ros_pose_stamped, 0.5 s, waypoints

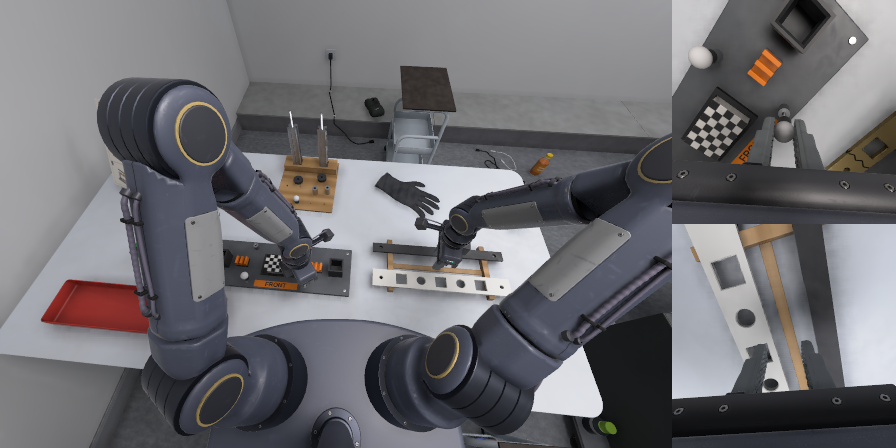R 361 -288 88, 0 0 -100, 97 -26 0, 36. L 311 92 81, 0 1 -100, -86 -50 0, 19. Base. Head 0 58. Camera 41 -1 786, 53 0 -85, 0 -100 0
right_pose: {position: {x: 0.3607, y: -0.2882, z: 0.0876}, orientation: {x: 0.793, y: 0.610, z: 0.001, w: 0.000}}
right_gripper: {position: 0.0362}
left_pose: {position: {x: 0.3109, y: 0.0925, z: 0.0809}, orientation: {x: -0.867, y: 0.498, z: 0.003, w: 0.002}}
left_gripper: {position: 0.0194}
base: {forward: 0.0000, left: 0.0000, turn_left: 0.000}
head: {pan: 0.002, tilt: 1.011}

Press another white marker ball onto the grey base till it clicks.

right_pose: {position: {x: 0.3609, y: -0.2882, z: 0.0875}, orientation: {x: 0.793, y: 0.610, z: 0.001, w: 0.001}}
left_pose: {position: {x: 0.3099, y: 0.0939, z: 0.0703}, orientation: {x: -0.867, y: 0.498, z: 0.001, w: 0.001}}
left_gripper: {position: 0.0094}
base: {forward: 0.0000, left: -0.0001, turn_left: 0.000}
head: {pan: 0.002, tilt: 1.009}
